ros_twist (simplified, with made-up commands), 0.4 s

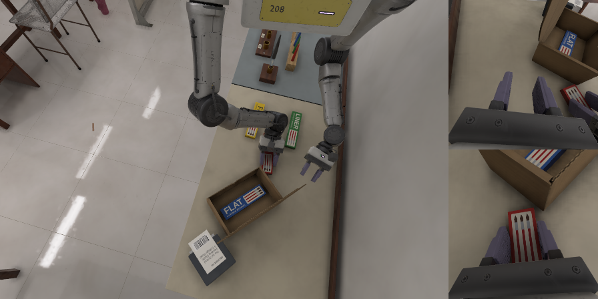R 282 24 25, 75 -4 -66, -6 -100 0, 45. L 354 164 93, 78 -44 -45, -50 -87 0, 36. Base. Camera 647 -175 923, -41 1 -91, -7 100 4

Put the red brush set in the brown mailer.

right_twist: {linear: {x: 0.000, y: 0.000, z: 0.051}, angular: {x: 0.00, y: 0.00, z: 0.00}}
right_gripper: {position: 0.039}
left_twist: {linear: {x: 0.000, y: 0.000, z: 0.000}, angular: {x: 0.00, y: 0.00, z: 0.00}}
left_gripper: {position: 0.036}
cmd_vel: {linear: {x: 0.000, y: 0.000}, angular: {z: 0.000}}
